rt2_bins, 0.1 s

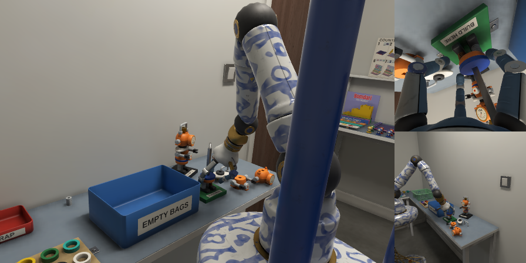R 526 -90 864, 44 13 -89, 59 71 40, 62, tips 0 -31 147, 53 30 147, -21 12 147. Base. Camera -282 422 1305, 85 -45 -28, -46 -89 6

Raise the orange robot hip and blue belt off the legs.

0 128 128 128 128 128 128 155 128 129 128 128 128 128 129 127 128 128 128 128
